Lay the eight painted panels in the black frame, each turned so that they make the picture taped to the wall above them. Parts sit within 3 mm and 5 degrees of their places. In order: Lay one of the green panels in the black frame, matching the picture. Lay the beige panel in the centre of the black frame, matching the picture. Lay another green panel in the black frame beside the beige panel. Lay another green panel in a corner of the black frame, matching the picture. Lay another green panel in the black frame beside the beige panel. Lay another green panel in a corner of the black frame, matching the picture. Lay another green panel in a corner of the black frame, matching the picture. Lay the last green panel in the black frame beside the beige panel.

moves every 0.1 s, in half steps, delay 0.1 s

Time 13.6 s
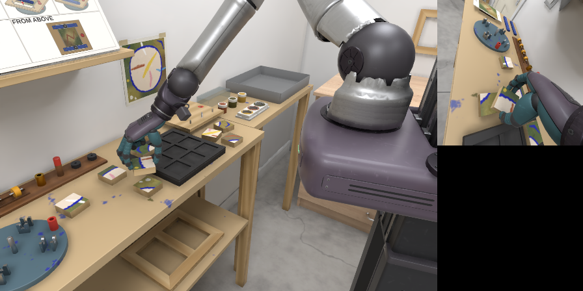C529 R448612425495600502410496458051t515513624i523579625m506579625r490542556l478542551e528493450

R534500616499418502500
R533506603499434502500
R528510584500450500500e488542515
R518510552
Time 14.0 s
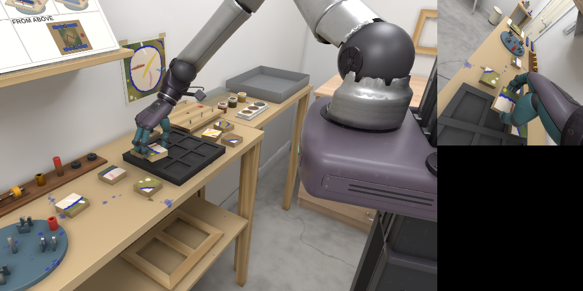C529 R453612443493600499435495424051t515513624i523579625m506579625r490543556l478542551e529496452

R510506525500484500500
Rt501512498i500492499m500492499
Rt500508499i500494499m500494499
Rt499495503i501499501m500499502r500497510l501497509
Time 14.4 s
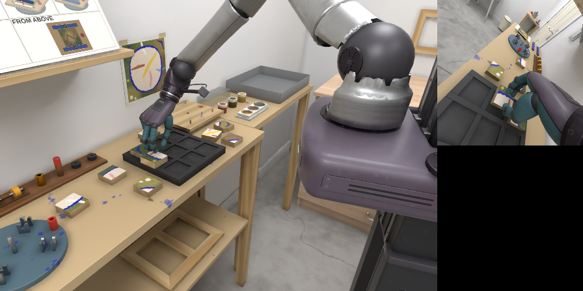C529 R454614448493600498443495418021t516532621i523568624m506568623r490543556l478542551e528500453

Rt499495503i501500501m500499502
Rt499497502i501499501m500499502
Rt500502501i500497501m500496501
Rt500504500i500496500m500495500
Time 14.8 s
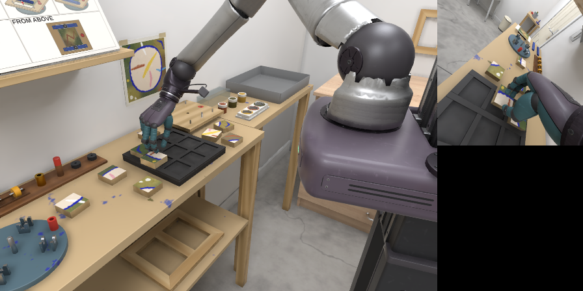C529 R454614448493600498443495418022t515529624i524566625m506566625r490540565l479539559e528500453

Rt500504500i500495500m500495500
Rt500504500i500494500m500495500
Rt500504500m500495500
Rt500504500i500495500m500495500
